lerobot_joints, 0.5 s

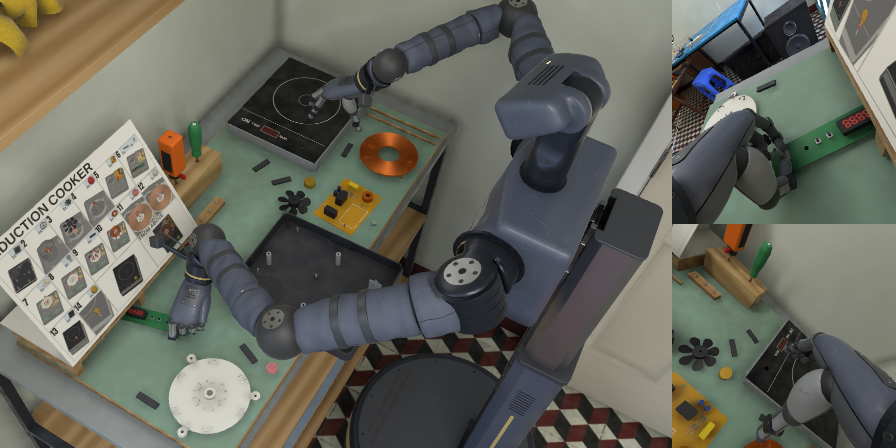R joints 98 58 -107 115 57 -57 61, 548 -223 1023, 0 0 -100, 99 14 0, 96, tips 15 -12 123, 21 106 124, 4 106 125, -13 107 122, -28 104 102. L joints 62 31 -80 63 43 -100 142, 596 344 842, 10 2 -99, 28 -96 1, 3, tips 18 -34 106, 19 -58 108, 6 -45 63, -10 -42 56, -22 -42 51. Torso joints 758. Base. Camera 24 934 2253, 24 -57 -79, -87 -48 8
{"right_j1.pos": 97.8, "right_j2.pos": 57.8, "right_j3.pos": -107.0, "right_j4.pos": 114.5, "right_j5.pos": 57.2, "right_j6.pos": -56.8, "right_j7.pos": 60.7, "right_grip.pos": 100, "right_thumb_x.pos": 15.0, "right_thumb_y.pos": -12.1, "right_thumb_z.pos": 123.1, "right_index_x.pos": 21.1, "right_index_y.pos": 105.7, "right_index_z.pos": 124.2, "right_middle_x.pos": 4.0, "right_middle_y.pos": 106.3, "right_middle_z.pos": 125.3, "right_ring_x.pos": -12.5, "right_ring_y.pos": 106.7, "right_ring_z.pos": 121.6, "right_little_x.pos": -28.1, "right_little_y.pos": 104.4, "right_little_z.pos": 102.2, "left_j1.pos": 61.6, "left_j2.pos": 31.0, "left_j3.pos": -79.6, "left_j4.pos": 62.8, "left_j5.pos": 42.7, "left_j6.pos": -99.8, "left_j7.pos": 141.9, "left_grip.pos": 3, "left_thumb_x.pos": 18.0, "left_thumb_y.pos": -33.5, "left_thumb_z.pos": 106.4, "left_index_x.pos": 19.4, "left_index_y.pos": -57.8, "left_index_z.pos": 108.1, "left_middle_x.pos": 6.4, "left_middle_y.pos": -44.6, "left_middle_z.pos": 62.7, "left_ring_x.pos": -10.4, "left_ring_y.pos": -42.1, "left_ring_z.pos": 56.1, "left_little_x.pos": -22.0, "left_little_y.pos": -41.7, "left_little_z.pos": 50.5, "t1.pos": 757.7, "forward.pos": 0.0, "left.pos": 0.0, "turn_left.pos": 0.0}

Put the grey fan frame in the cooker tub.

{"right_j1.pos": 97.7, "right_j2.pos": 57.8, "right_j3.pos": -107.0, "right_j4.pos": 114.4, "right_j5.pos": 57.3, "right_j6.pos": -56.7, "right_j7.pos": 60.5, "right_grip.pos": 100, "right_thumb_x.pos": 14.9, "right_thumb_y.pos": -12.0, "right_thumb_z.pos": 123.1, "right_index_x.pos": 21.1, "right_index_y.pos": 105.6, "right_index_z.pos": 124.3, "right_middle_x.pos": 3.9, "right_middle_y.pos": 106.3, "right_middle_z.pos": 125.3, "right_ring_x.pos": -12.6, "right_ring_y.pos": 106.7, "right_ring_z.pos": 121.6, "right_little_x.pos": -28.2, "right_little_y.pos": 104.3, "right_little_z.pos": 102.2, "left_j1.pos": 60.3, "left_j2.pos": 32.0, "left_j3.pos": -79.0, "left_j4.pos": 63.8, "left_j5.pos": 31.2, "left_j6.pos": -89.4, "left_j7.pos": 154.5, "left_grip.pos": 0, "left_thumb_x.pos": 18.8, "left_thumb_y.pos": -48.1, "left_thumb_z.pos": 98.0, "left_index_x.pos": 21.3, "left_index_y.pos": -43.0, "left_index_z.pos": 98.6, "left_middle_x.pos": 6.5, "left_middle_y.pos": -44.7, "left_middle_z.pos": 62.7, "left_ring_x.pos": -10.6, "left_ring_y.pos": -42.3, "left_ring_z.pos": 56.0, "left_little_x.pos": -21.5, "left_little_y.pos": -41.7, "left_little_z.pos": 50.4, "t1.pos": 757.7, "forward.pos": 0.0, "left.pos": 0.0, "turn_left.pos": 0.0}
